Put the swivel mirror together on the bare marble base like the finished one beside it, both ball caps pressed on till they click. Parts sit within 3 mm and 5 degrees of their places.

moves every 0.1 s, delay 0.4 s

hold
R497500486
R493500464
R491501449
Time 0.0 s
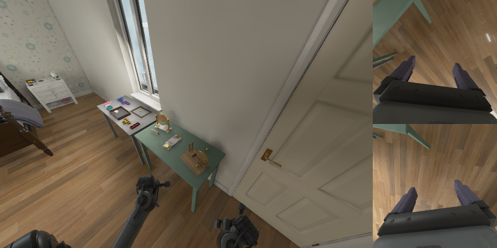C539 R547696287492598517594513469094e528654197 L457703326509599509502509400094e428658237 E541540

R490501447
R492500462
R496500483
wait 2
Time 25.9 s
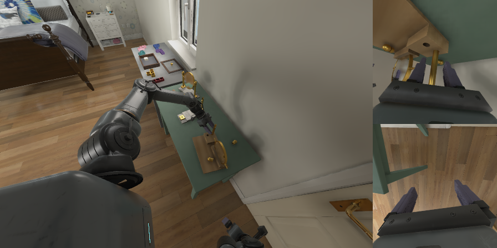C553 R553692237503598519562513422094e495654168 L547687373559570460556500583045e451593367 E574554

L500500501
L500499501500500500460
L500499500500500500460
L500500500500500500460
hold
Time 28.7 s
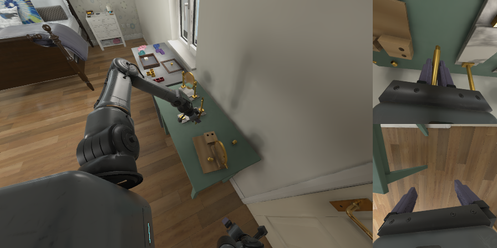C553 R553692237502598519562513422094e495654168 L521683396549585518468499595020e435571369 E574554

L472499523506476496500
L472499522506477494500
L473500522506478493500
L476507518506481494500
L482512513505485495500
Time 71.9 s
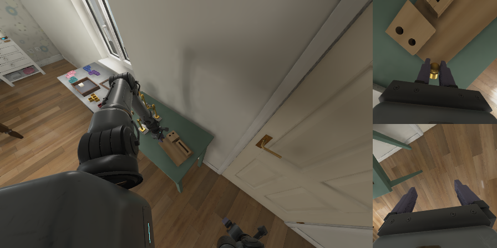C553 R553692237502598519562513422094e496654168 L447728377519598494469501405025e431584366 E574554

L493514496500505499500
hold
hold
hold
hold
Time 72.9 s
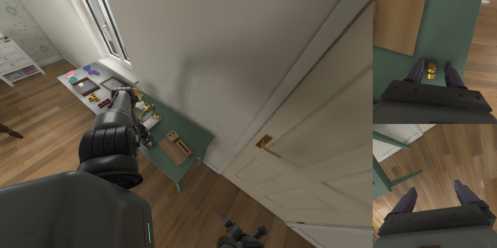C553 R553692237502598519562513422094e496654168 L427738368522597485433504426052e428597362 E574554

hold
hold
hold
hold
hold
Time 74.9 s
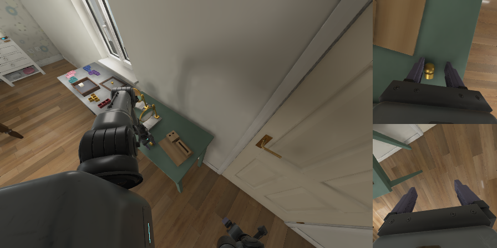C553 R553692237502598519562513422094e496654168 L427738369522597485433504426052e428597362 E574554

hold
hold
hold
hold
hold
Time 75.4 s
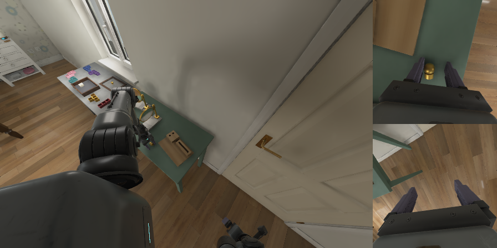C553 R553692237502598519562513422094e496654168 L427738369522597485433504426052e428597362 E574554

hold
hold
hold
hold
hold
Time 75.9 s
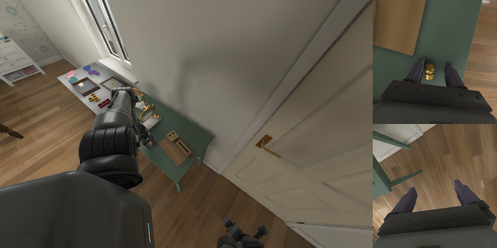C553 R553692237502598519562513422094e496654168 L427738369522597485433504426052e428597362 E574554

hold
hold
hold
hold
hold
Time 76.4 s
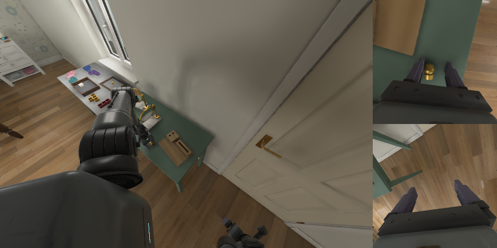C553 R553692237502598519562513422094e496654168 L427738369522597485433504426052e428597362 E574554

L497485502500497501500
L494472504500492503500
L496477506501483506500
L500491502501475508500
L502498498501472509500
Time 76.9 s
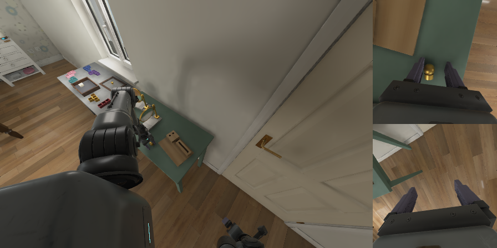C553 R553692237502598519562513422094e496654168 L427738369522597485433504426052e428597362 E574554

L502499499501471509500
L502498501502471509500
L502499500502471509500
L502500499504471508500
L502501500505470507500
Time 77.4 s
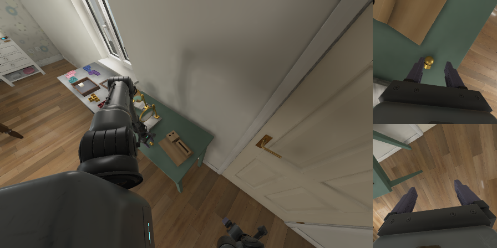C553 R553692237502598519562513422094e496654168 L426729370514599493463499407052e428585365 E574554

L502501500506470506500
L502500500507471505500
L502500500508471504500
L502500500509471504500
L503500499509471503500
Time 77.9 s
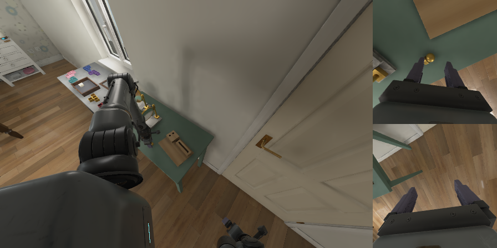C553 R553692237502598519562513422094e496654168 L427729370499600503519503402052e430583366 E574554

L503500499510471503500
L502500500511471503500
L502500499511472502500
L502500499512472502500
L502500500512472501500e506511499
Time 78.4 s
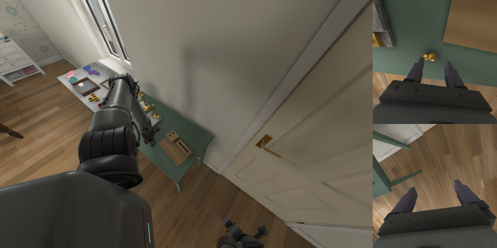C553 R553692237502598519562513422094e496654168 L428729370486598515567520429052e431585366 E574554

L502499500513472500500
L502499500514472501500
L501500499514473501500
L503500499515474499500
L502499500517474498500
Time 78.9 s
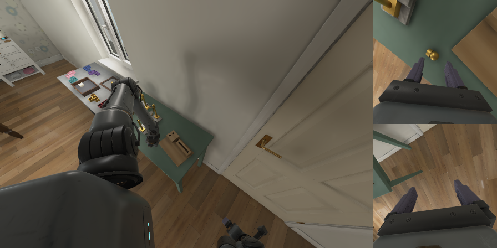C553 R553692237502598519562513422094e496654168 L429729369472593524592533480052e433590366 E574554

L502499499518475498500
L502499499519475498500
L502499499519476497500
L503499499520477497500
L502499500519479497500
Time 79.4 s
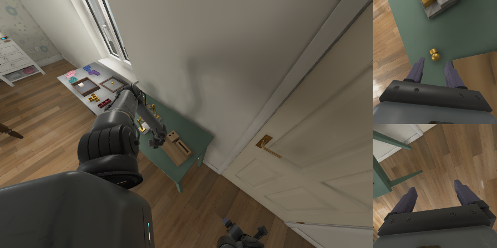C553 R553692237502598519562513422094e496654167 L430728369458585532588529537052e435598364 E574554

L502499499512487498500
hold
L499500501501499500500
hold
L499502501
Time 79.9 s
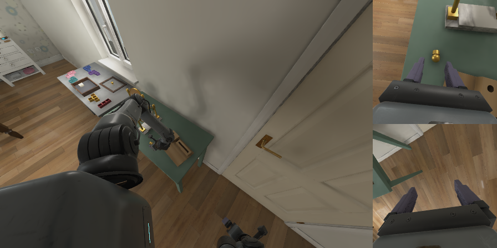C553 R553692237502598519562513422094e496654168 L432728369447575540563503578052e438609359 E574554

L493510507500499500500
L486518513500498500500
L484520513
L487517510
L494509505
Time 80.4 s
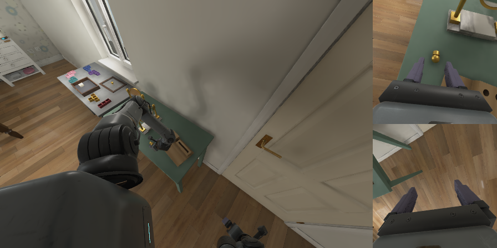C553 R553692237502598519562513422094e496654167 L432728369445573541560500580052e438610359 E574554

L499502502
hold
L500500500500500500460
L500500500500500500460
L500500500500500500460
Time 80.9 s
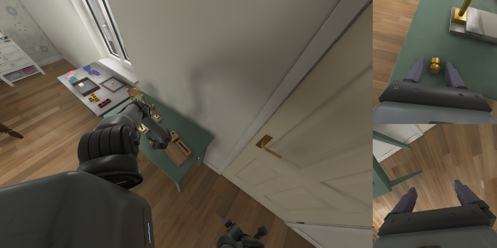C553 R553692237502598519562513422094e496654168 L425736375444573540558500581052e438614356 E574554

hold
hold
L500500500500500500461
hold
hold
hold
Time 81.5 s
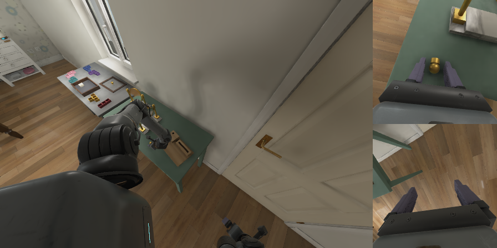C553 R553692237502598519562513422094e496654167 L425736375445573540558500581047e438614356 E574554

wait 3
L499481501501498498500
L498464503504495494500
L493463511508489488500
L490471514511484482500
L489475515512481479500
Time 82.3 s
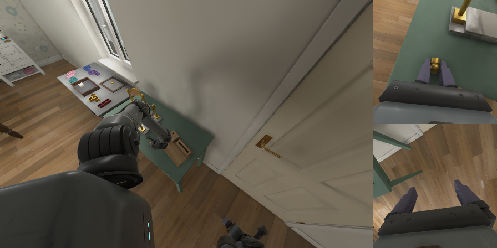C553 R553692237502598519562513422094e496654168 L425735375445573540558499582025e438614357 E574554

L490476516512480479500
L490477516511480479500
L490477515510480478500
L490476515508480478500
L490477516507479478500
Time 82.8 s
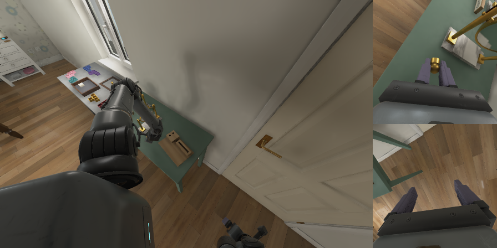C553 R553692237502598519562513422094e496654168 L421718381457581541530470591025e432590365 E574554

L489478517506479478500
L488480517505479478500e501477499
L487482518504478479500
L487484520503478478500
L486485521502478478500
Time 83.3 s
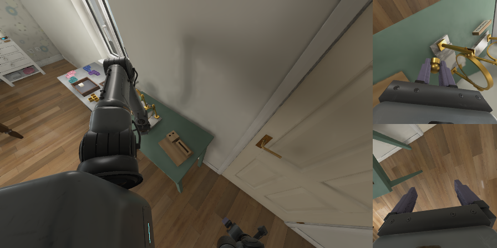C553 R553692237502598519562513422094e496654168 L415705390476588541477453585025e433568368 E574554

L485486522502478479500
L485487522500477479500
L485490521499478479500
L487498519498481482500
L490506514498485486500
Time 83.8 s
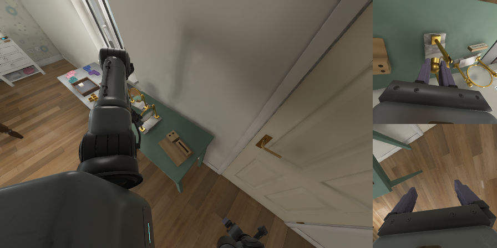C553 R553692237502598519562513422094e496654168 L408696399494591540432466565025e434559368 E574554

L495506507499492492500
L498502502
hold
hold
L500502501500498500500
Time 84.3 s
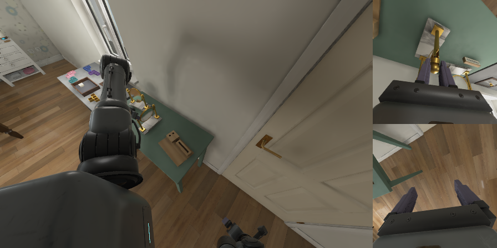C553 R553692237502598519562513422094e496654168 L401694410511591539405498532025e430566367 E574554

L500504502500497499500
L501504501
hold
L499501497501500500500
L498501495503500500500
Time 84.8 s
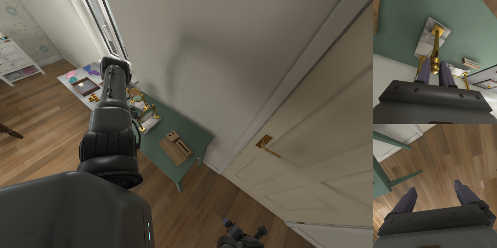C553 R553692237502598519562513422094e496654168 L400695411511591539405499530025e429568367 E574554

L499501496509500498500
L499501498514500496500
L499502498517500495500
L500503499517500495500
L500505500510500497500
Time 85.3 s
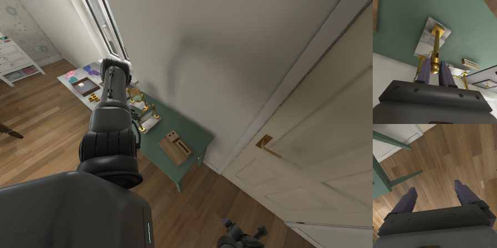C553 R553692237502598519562513422094e496654168 L400696410512589543404499529025e429569367 E574554

L500505500
L501503500
hold
L501503499
hold
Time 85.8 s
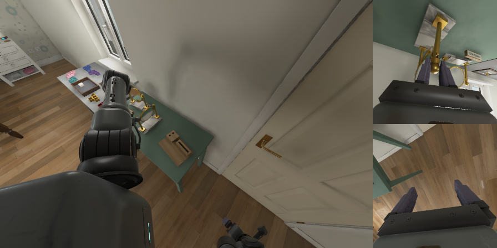C553 R553692237502598519562513422094e496654168 L400697409518575563404499529025e425580365 E574554

hold
L501507497
L501510496
L501513493
L501515492
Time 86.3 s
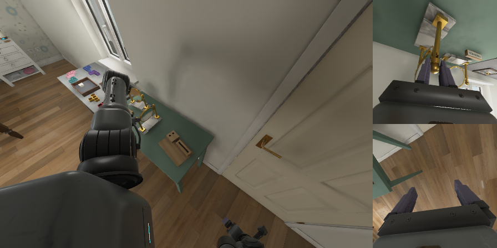C553 R553692237502598519562513422094e496654168 L400697409518575564404499529025e425580365 E574554

L502515492
L502512494
L501507496
L501503498
L500498499
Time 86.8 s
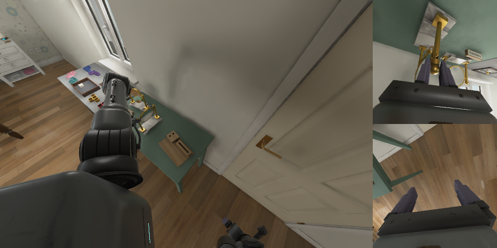C553 R553692238502598519562513422094e496654167 L400698409519573565404499529025e425582364 E574554

L500495501
hold
L500498502
L500501500
L500502499
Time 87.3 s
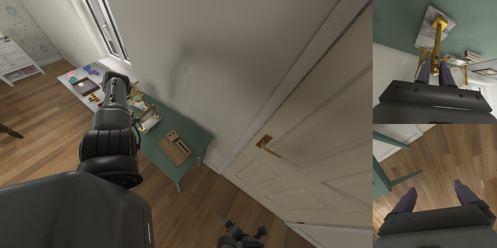C553 R553692237502598519562513422094e496654167 L400698409518575563404499529025e425581365 E574554

L500501500
L500500500
hold
hold
L500500500501500500512
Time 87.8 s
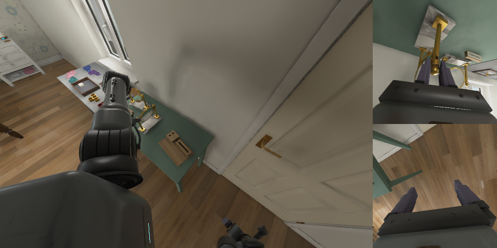C553 R553691237502598519562513422094e496654168 L400698409518576563404499529025e425581365 E574554

hold
hold
hold
hold
hold
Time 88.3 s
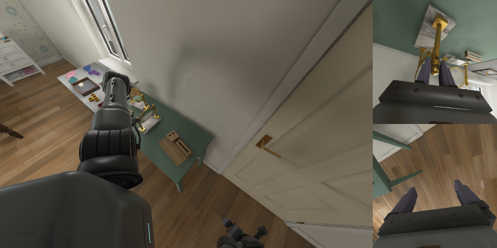C553 R553692237502598519562513422094e496654168 L400698409518575563404499529025e425581365 E574554

L497485489
L496470481499501500503
L504464497499506501500
L517465518498512501506
L525474532498515502500
L528488538498516502500
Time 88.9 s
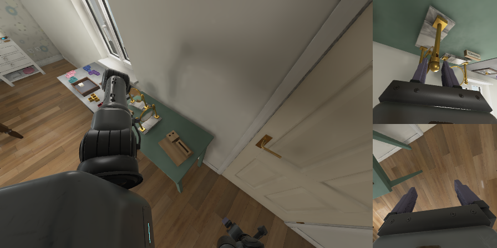C553 R553692237502598519562513422094e496654168 L399694405518575563404499529037e425579365 E574554

L528506536498515502500
L524518533499512501500
L519523525500507500500
L512522518500503501490
L504513512
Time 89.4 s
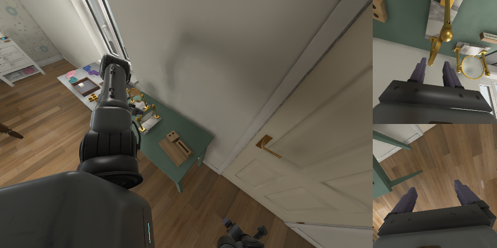C553 R553692237502598519562513422094e496654168 L409681416529578556413497549043e430566367 E574554

L496504507
L495500503
hold
hold
L500500500500500500468
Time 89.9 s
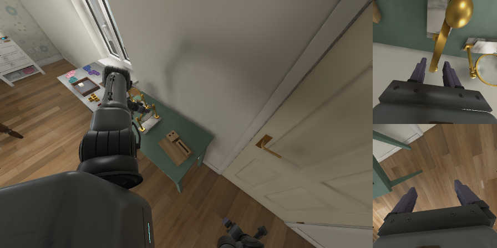C553 R553692237502598519562513422094e496654168 L417691430534579551420497559041e427576366 E574554

hold
hold
hold
L499499500
L500497500
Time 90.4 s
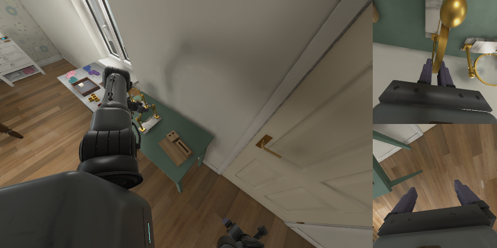C553 R553692237502598519562513422094e496654168 L416691430534579551420496559016e427577366 E574554

L500496500
L501496500
L501498499
L501502500
L500503501
L499502501
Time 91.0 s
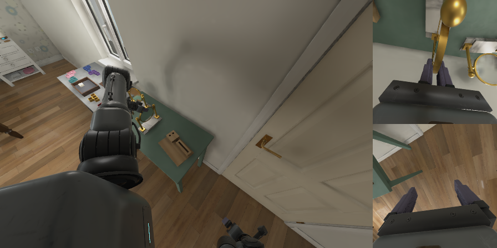C553 R553692237502598519562513422094e496654168 L416690430534579551419496559016e427576366 E574554

L498500501500500499519
hold
hold
hold
hold
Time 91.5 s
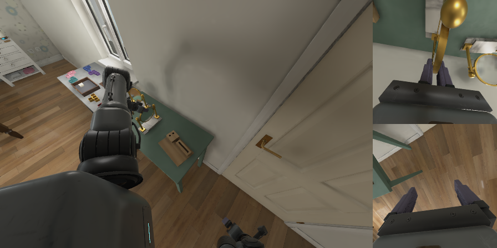C553 R553692237502598519562513422094e496654168 L416691430534579551419497559016e427577366 E574554

hold
L499498499
L494488492
L489476484
L486468479
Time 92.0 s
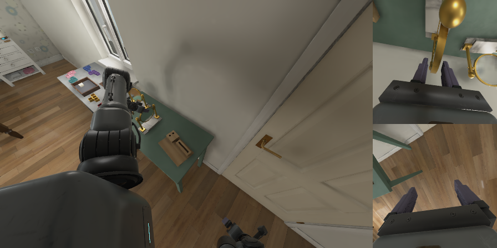C553 R553692237502598519562513422094e496654168 L416691430535579551419497559035e427577366 E574554

L485465477
L484462476500500500500
L485463476
L490477485
hold
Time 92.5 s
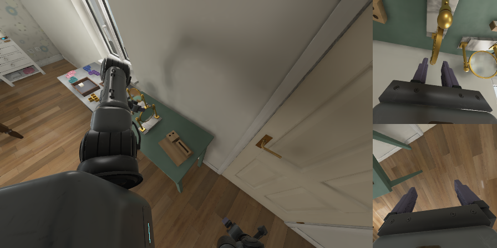C553 R553692237502598519562513422094e496654168 L411680422534579551419497559035e429569367 E574554

hold
hold
hold
hold
hold
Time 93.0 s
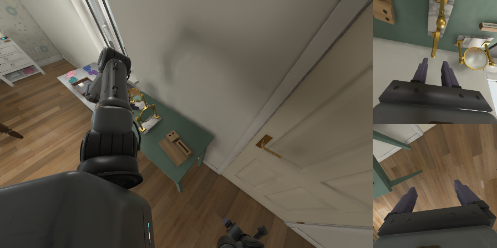C553 R553692237502598519562513422094e496654168 L406667415534579551419496559035e432561367 E574554

hold
hold
hold
hold
hold
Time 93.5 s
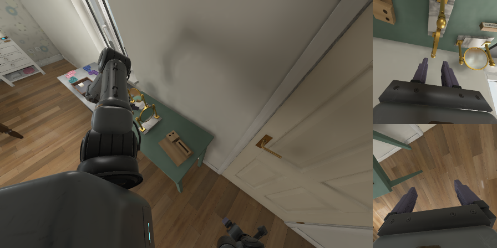C553 R553692237502598519562513422094e496654168 L406668415534579551419497559035e432561367 E574554

hold
hold
hold
hold
hold
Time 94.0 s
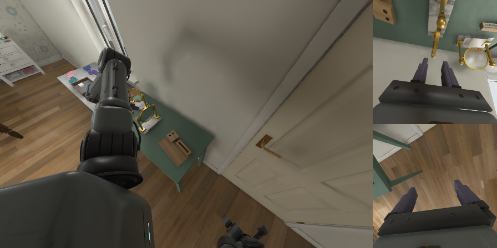C553 R553692237502598519562513422094e496654168 L406668415534579551419497559035e432561367 E574554

done
